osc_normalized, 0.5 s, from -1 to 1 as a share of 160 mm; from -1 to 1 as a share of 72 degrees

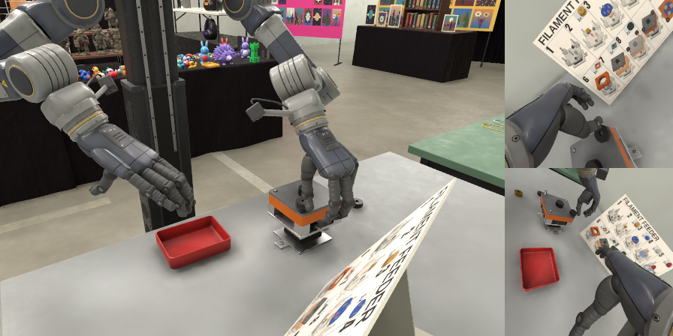R 440 -222 166, -1 0 -100, 73 68 0, 96, tips 15 -36 106, 21 130 107, 4 131 108, -13 131 105, -30 124 85. L 566 57 130, 0 0 -100, -100 -1 0, 28, tips 27 -29 123, 24 -72 125, 6 -73 125, -10 -40 66, -21 -39 59. Base. Camera 955 -345 472, -75 49 -44, 55 84 0

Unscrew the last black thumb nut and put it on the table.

[-0.003, 0.010, 0.004, 0.000, 0.000, 0.000, -1.00, 0.000, 0.000, 0.000, 0.000, 0.000, 0.000, 0.000, 0.000, 0.000, 0.000, 0.000, 0.000, 0.000, 0.000, 0.000, -0.182, -0.065, 0.001, 0.000, 0.000, 0.000, 0.28, -0.043, 0.045, 0.004, 0.000, 0.000, 0.000, 0.000, 0.000, 0.000, 0.000, 0.000, 0.000, 0.000, 0.000, 0.000, 0.002, 0.004, 0.002]
